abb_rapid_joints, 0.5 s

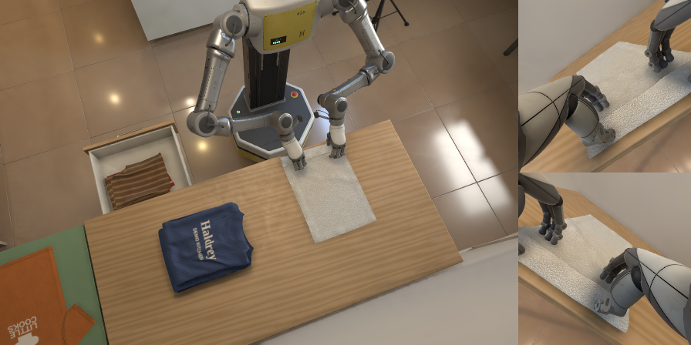R joints 53 46 -96 119 3 -70 106, 544 -85 825, 9 9 -99, 99 9 10, 44, tips 14 21 134, 25 81 135, 7 81 135, -12 82 132. L joints 27 34 -63 116 0 -76 74, 548 77 824, 8 -9 -99, -99 8 -9, 45, tips 13 -18 133, 24 -80 135, 7 -80 135, -12 -81 132. Torso joints 772. Base. Camera 1081 -469 2459, -31 11 -94, 33 94 0
T_ROB_R: MoveAbsJ [52.9,46.1,-95.6,118.8,3.0,-69.7,106.2], vmax, fine, tool0;
T_ROB_R: g_MoveTo 44.0;
T_ROB_R: Set_thumb [13.7,20.7,134.3];
T_ROB_R: Set_index [25.2,81.0,135.3];
T_ROB_R: Set_middle [6.9,80.9,135.1];
T_ROB_R: Set_ring [-11.6,81.6,131.5];
T_ROB_L: MoveAbsJ [26.9,34.0,-62.9,116.3,0.2,-75.8,73.8], vmax, fine, tool0;
T_ROB_L: g_MoveTo 45.3;
T_ROB_L: Set_thumb [13.4,-18.5,133.3];
T_ROB_L: Set_index [24.5,-79.8,135.5];
T_ROB_L: Set_middle [6.5,-80.1,135.3];
T_ROB_L: Set_ring [-11.5,-80.6,131.6];
Set_torso [772.2];
Set_base [0.0,0.0,0.0];

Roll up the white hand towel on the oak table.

T_ROB_R: MoveAbsJ [58.6,46.5,-93.9,117.0,23.1,-64.7,100.3], vmax, fine, tool0;
T_ROB_R: g_MoveTo 46.9;
T_ROB_R: Set_thumb [13.7,19.2,134.3];
T_ROB_R: Set_index [25.2,82.1,135.3];
T_ROB_R: Set_middle [6.9,82.0,135.1];
T_ROB_R: Set_ring [-11.6,82.7,131.5];
T_ROB_L: MoveAbsJ [32.5,34.0,-60.0,114.6,18.8,-80.6,70.9], vmax, fine, tool0;
T_ROB_L: g_MoveTo 47.3;
T_ROB_L: Set_thumb [13.2,-17.6,134.5];
T_ROB_L: Set_index [24.5,-79.9,135.5];
T_ROB_L: Set_middle [6.5,-80.3,135.3];
T_ROB_L: Set_ring [-11.5,-80.7,131.6];
Set_torso [773.0];
Set_base [0.1,-0.1,0.0];
